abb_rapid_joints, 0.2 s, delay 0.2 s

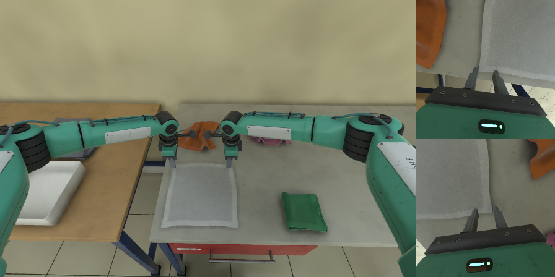R joints 78 22 -102 81 84 -73 -31, 619 -88 842, -6 0 -100, 100 1 -6, 35. L joints 76 30 -98 85 81 -75 -34, 618 146 844, -5 -1 -100, -100 0 5, 35. Torso joints 692. Base. Head 0 46. Camera 138 0 1484, 69 0 -72, 0 -100 0
T_ROB_R: MoveAbsJ [78.2,22.5,-102.2,80.9,84.0,-73.4,-30.6], vmax, fine, tool0;
T_ROB_R: g_MoveTo 34.9;
T_ROB_L: MoveAbsJ [75.9,30.1,-98.3,84.6,81.4,-75.0,-33.7], vmax, fine, tool0;
T_ROB_L: g_MoveTo 34.8;
Set_torso [692.0];
Set_base [0.0,0.0,0.0];
Set_head [-0.1,45.8];

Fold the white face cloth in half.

T_ROB_R: MoveAbsJ [77.6,22.1,-103.8,79.9,84.0,-71.6,-31.0], vmax, fine, tool0;
T_ROB_L: MoveAbsJ [74.6,29.2,-98.6,82.9,80.7,-73.9,-34.3], vmax, fine, tool0;
